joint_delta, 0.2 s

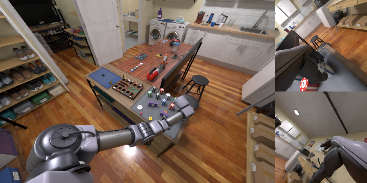R joints -52 32 129 -120 -32 141, 317 -250 189, 88 0 -47, 47 0 88, 96, tips 15 -12 123, 26 105 124, 5 106 125, -16 106 122, -40 102 103. L joints 47 -6 48 -15 -59 18, 727 226 68, 0 0 -100, -98 -19 0, 32, tips 15 -22 124, 22 -69 126, 5 -69 125, -11 -40 63, -27 -38 57. Torso joints 547. Base. Head 59 48. Camera 200 68 759, 34 57 -75, 86 -51 0

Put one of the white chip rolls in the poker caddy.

R501499500499501500500i500500500r500500500 L502501559504440490485t501487497i499508498m500506498r500500498l500500498 B500500500 E499500
